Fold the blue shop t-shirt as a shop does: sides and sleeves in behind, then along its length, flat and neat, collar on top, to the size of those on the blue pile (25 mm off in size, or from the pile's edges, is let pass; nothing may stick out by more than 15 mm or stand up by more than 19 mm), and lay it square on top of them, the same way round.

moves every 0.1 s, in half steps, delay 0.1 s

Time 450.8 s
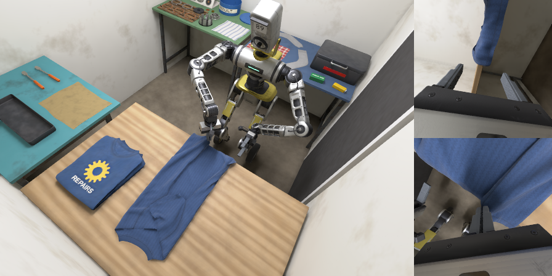C553 R526755435503599490404500471003e501689509 L573768426444500417500600500086e655727441

hold
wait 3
R500504500
R500510500
R502514501
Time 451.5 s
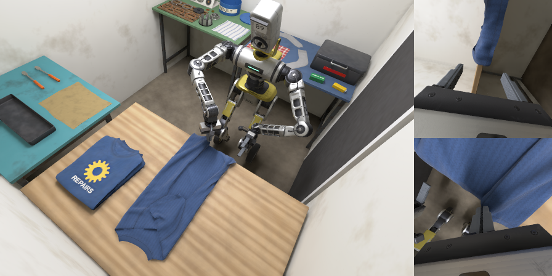C553 R526757435503599490404500471003e502690509 L573768426444500417500600500086e655727441

R502514501
R502514501
R502514501500498500509
R507508502
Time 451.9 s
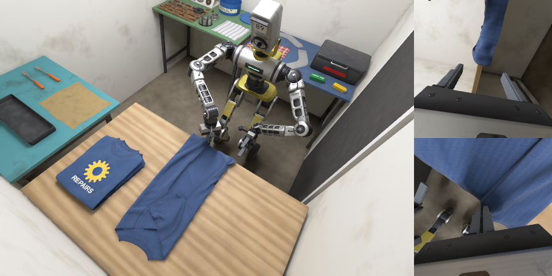C553 R526760436503599490404500470012e502692508 L573768426444500417500600500086e655727441

R509502502500500500512
R511500501
R511498503
R509496504
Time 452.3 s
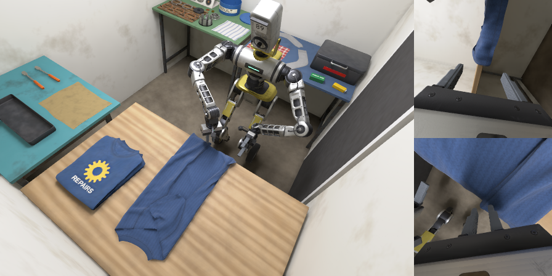C553 R528760436503599490404500470024e502692508 L573768426444500417500600500086e655727441

R502490501500500500504
R500476502498496499500
R499460504496494499500e487474514
R496454507493494498500e482470519
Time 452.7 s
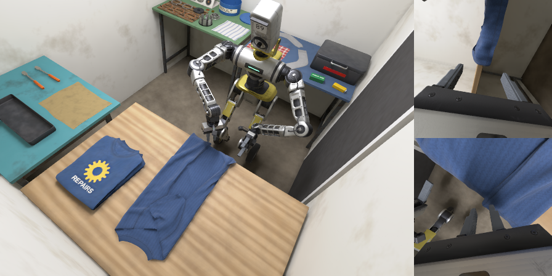C553 R529756437504599489405500469028e501690509 L573768426444500417500600500086e655727441

R494456508494492500506
R486466518496490507500
R476472527496488516503
R468476531497486519500
